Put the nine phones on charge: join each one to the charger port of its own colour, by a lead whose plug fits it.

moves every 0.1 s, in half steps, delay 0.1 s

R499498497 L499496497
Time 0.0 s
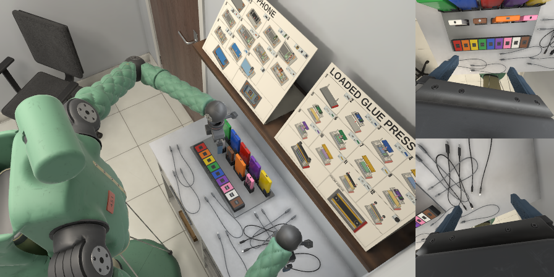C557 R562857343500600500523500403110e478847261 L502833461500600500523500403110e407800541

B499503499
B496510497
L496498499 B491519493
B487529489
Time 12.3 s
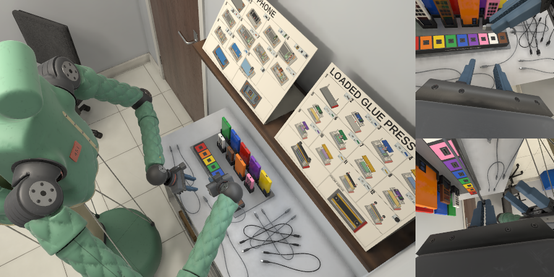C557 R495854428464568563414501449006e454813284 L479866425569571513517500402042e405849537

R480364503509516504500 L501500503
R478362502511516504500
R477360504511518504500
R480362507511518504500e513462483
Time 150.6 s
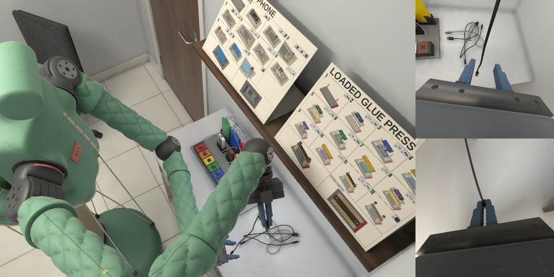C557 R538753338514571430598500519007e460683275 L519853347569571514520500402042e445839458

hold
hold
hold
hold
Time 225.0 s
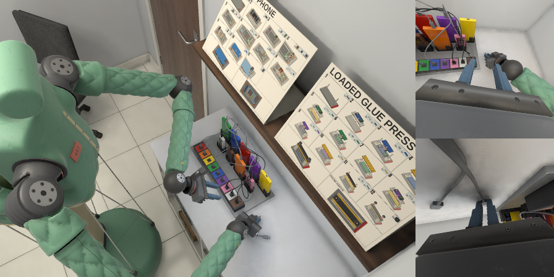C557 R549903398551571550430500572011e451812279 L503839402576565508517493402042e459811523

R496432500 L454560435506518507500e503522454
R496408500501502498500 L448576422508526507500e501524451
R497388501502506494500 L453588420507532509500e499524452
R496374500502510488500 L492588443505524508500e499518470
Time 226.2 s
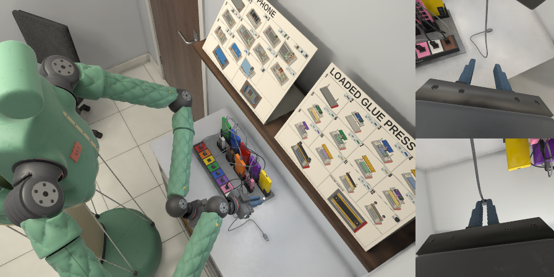C557 R545833392582549531461506592011e440808265 L500868382570571496494500400042e459819509

R476366480507536492500 L499498502
R472364479506534496500
R467366479504532501500
R465364478503528503500
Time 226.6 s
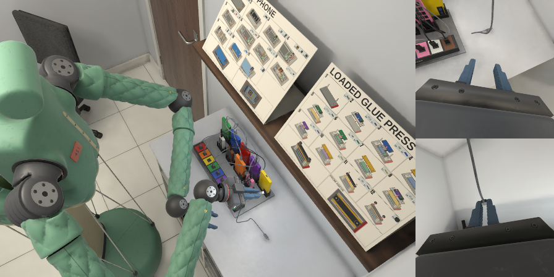C557 R540806387589544513484503599011e443807266 L500868382570571496494500400042e459819509

R465368480502526505500e548474525
R465370480502522507500e551468528
R464370482501518509500
R467386485502512507500
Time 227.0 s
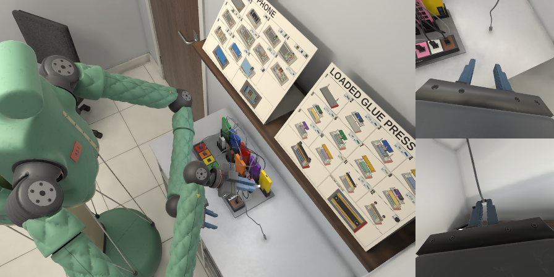C557 R533780382588547499501500600011e452800270 L500868382570571496494500400042e459819509

R472404489500508504500
R481438495
R490468498499502502500
R494486500
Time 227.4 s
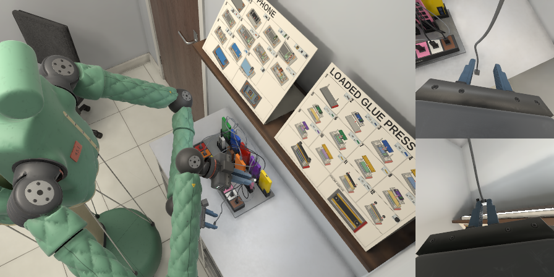C557 R529763380587550495506500600011e460792273 L500868382570571496494500400042e459819509

hold
hold
hold
hold
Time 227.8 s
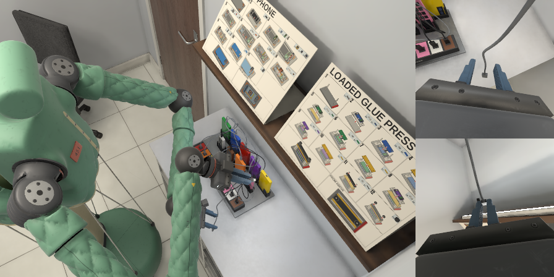C557 R528762379586550495506500600011e460791273 L500868381570571496494500400042e459819509

hold
hold
hold
hold
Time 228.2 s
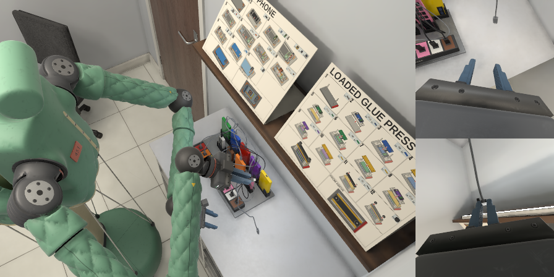C557 R528763380586550495506500600011e460791274 L500868382570571496494500400042e459819509

hold
hold
hold
hold
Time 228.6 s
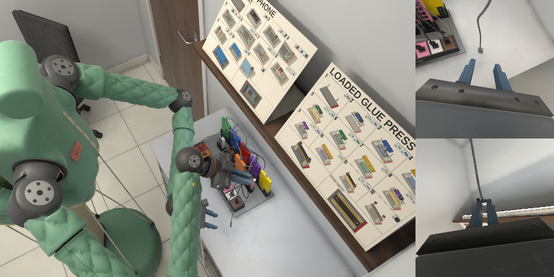C557 R528763380586550495506500600011e460791273 L500868382570571496494500400042e459819509

hold
hold
hold
hold
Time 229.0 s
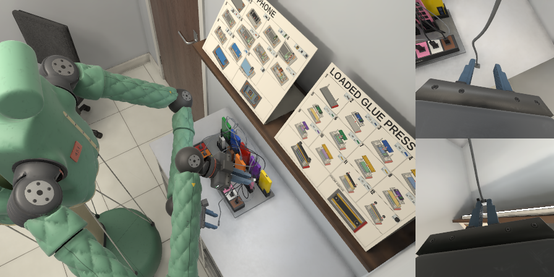C557 R528763380586550495506500600011e460791274 L500868382570571496494500400042e459819509

hold
hold
hold
hold
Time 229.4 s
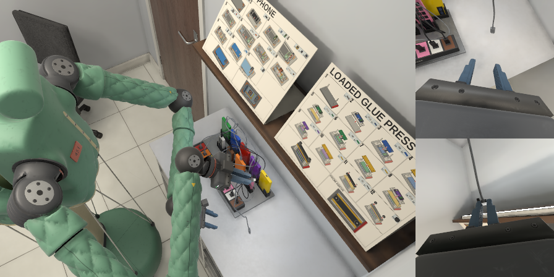C557 R528763380586550495506500600011e460791274 L500868382570571496494500400042e459819509

hold
hold
hold
hold
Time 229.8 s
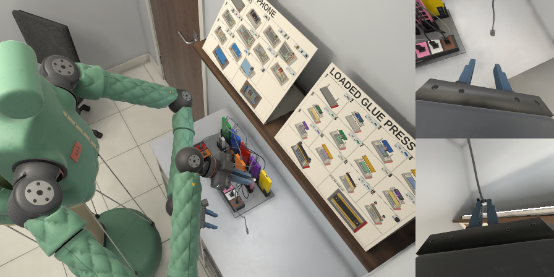C557 R528763380586550495506500600011e460791274 L500868382570571496494500400042e459819509

hold
hold
hold
hold
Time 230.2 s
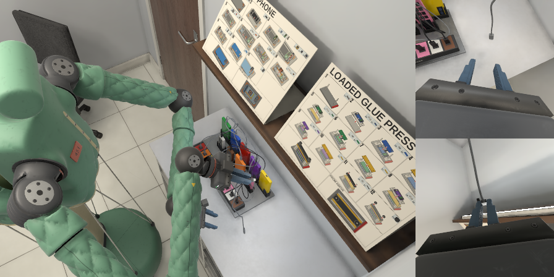C557 R528763380586550495506500600011e460791274 L500868382570571496494500400042e459819509

hold
hold
hold
hold
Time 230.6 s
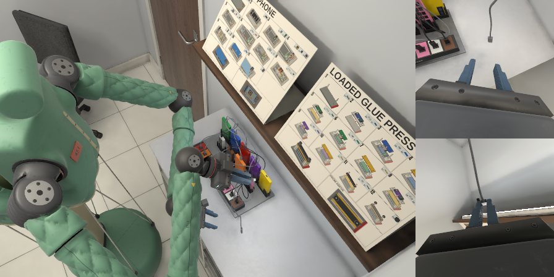C557 R528763380586550495506500600011e460791274 L500868382570571496494500400042e459819509

hold
hold
hold
hold
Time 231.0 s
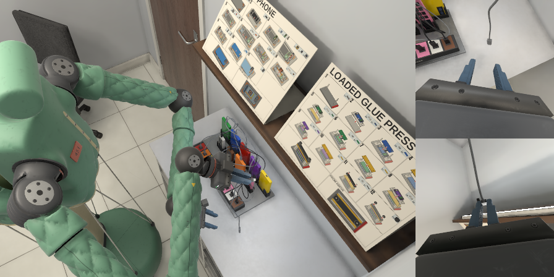C557 R528763380586550495506500600011e460791274 L500868382570571496494500400042e459819509

hold
hold
hold
hold
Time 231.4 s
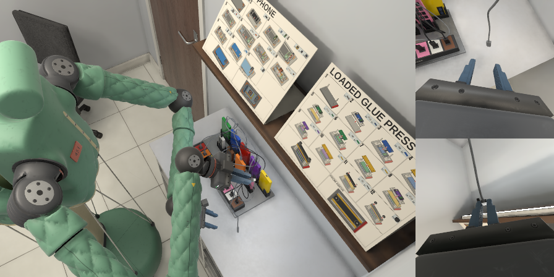C557 R528763380586550495506500600011e460791274 L500868382570571496494500400042e459819509

hold
hold
hold
hold
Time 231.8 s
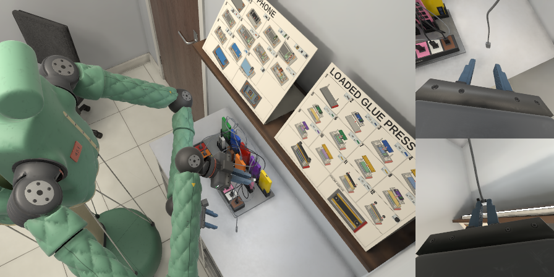C557 R528763380586550495506500600011e460791274 L500868382570571496494500400042e459819509

hold
hold
hold
hold
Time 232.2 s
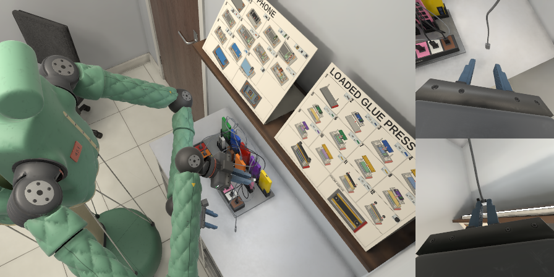C557 R528763380586550495506500600011e460791274 L500868382570571496494500400042e459819509

hold
hold
hold
hold
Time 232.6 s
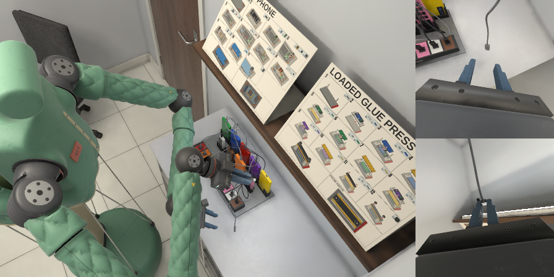C557 R528763380586550495506500600011e460791274 L500868382570571496494500400042e459819509

hold
hold
hold
hold
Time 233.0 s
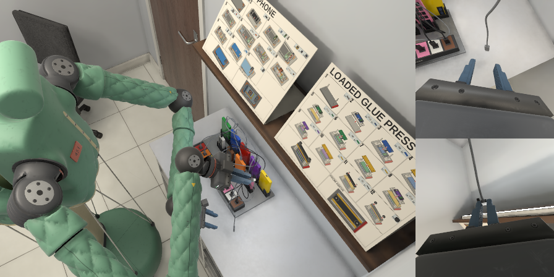C557 R528763380586550495506500600011e460791274 L500868382570571496494500400042e459819509

hold
hold
hold
hold
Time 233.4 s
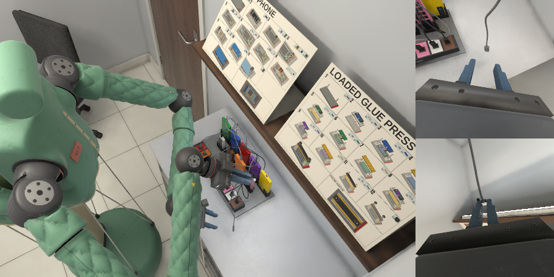C557 R528763380586550495506500600011e460791274 L500868382570571496494500400042e459819509

hold
hold
hold
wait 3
L518512503490504498500
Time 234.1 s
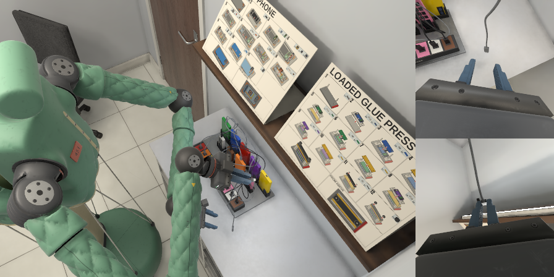C557 R528763380586550495506500600011e460791274 L500868382570571496494500400042e459819509

L538526502479506498500
L551536502475508499500e483508532
L552540498475508499500e487506523
L549540495482506497500e491506507
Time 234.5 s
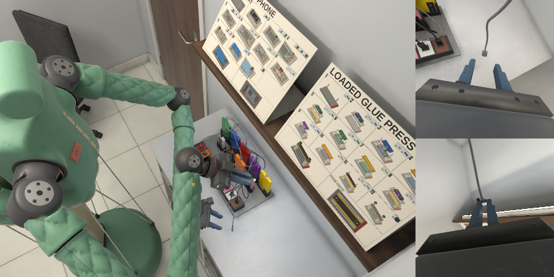C557 R528763380586550495506500600011e460791274 L507873381570569486491489401042e456820514

L543538493490502498500e497508492
L540534492
L533528493
L517514496
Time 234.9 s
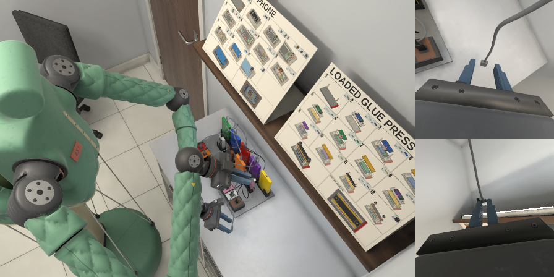C557 R528763380586550495506500600011e460791273 L517881380571567478488481403042e455822514

hold
hold
L497496503
hold
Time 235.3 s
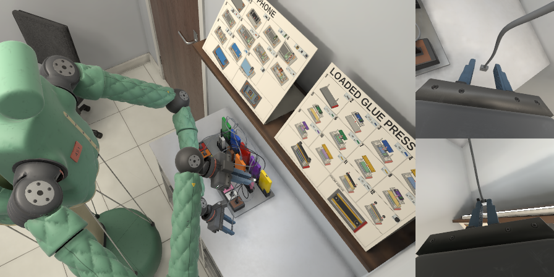C557 R528763380586550495506500600011e460791274 L519883379571567478488481403042e455823513

hold
L498496499
hold
hold
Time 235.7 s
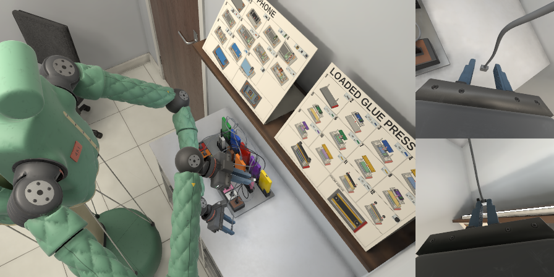C557 R528763380586550495506500600011e460791273 L519883379571567478488481403042e455823513

hold
L497496501500502500460
L497496501500502500460
L497496501500500500460
L497498501500500500464
